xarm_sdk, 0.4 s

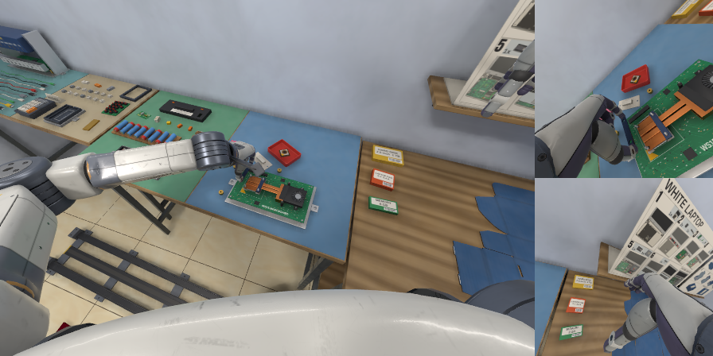R 410 -450 367, 0 0 -100, 62 -79 0, 96, tips 15 -12 123, 21 106 124, 4 106 125, -13 107 122, -28 104 102. L 514 28 74, 7 3 -100, -87 49 -4, 35, tips 15 -13 124, 15 -80 125, 6 -45 63, -10 -43 56, -22 -42 51. Base. Head -5 54. Camera 123 -6 563, 59 -5 -81, -9 -100 0
right.set_servo_cartesian([409.9, -449.6, 366.6, -180.0, -0.1, 38.2])
right.set_gripper_position(850)
right.move_thumb(15.0, -12.0, 123.1)
right.move_index(21.1, 105.6, 124.2)
right.move_middle(4.0, 106.3, 125.3)
right.move_ring(-12.5, 106.7, 121.6)
right.move_little(-28.1, 104.4, 102.2)
left.set_servo_cartesian([514.2, 27.8, 74.4, -177.5, 3.4, -119.3])
left.set_gripper_position(307)
left.move_thumb(15.2, -12.7, 124.3)
left.move_index(15.2, -79.9, 125.4)
left.move_middle(6.3, -44.7, 62.6)
left.move_ring(-10.4, -42.6, 55.7)
left.move_little(-22.0, -41.9, 50.8)
base.move(0.0, 0.0, 0.0)
head.move(-5.1, 53.9)

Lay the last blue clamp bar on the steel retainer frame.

right.set_servo_cartesian([410.0, -449.7, 366.8, -180.0, -0.1, 38.2])
left.set_servo_cartesian([494.6, 21.9, 63.4, -177.9, 3.6, -115.2])
left.set_gripper_position(174)
left.move_thumb(16.0, -32.4, 121.3)
left.move_index(17.0, -60.6, 122.3)
left.move_middle(6.3, -44.8, 62.5)
left.move_ring(-10.6, -42.8, 55.4)
left.move_little(-21.6, -41.9, 50.7)
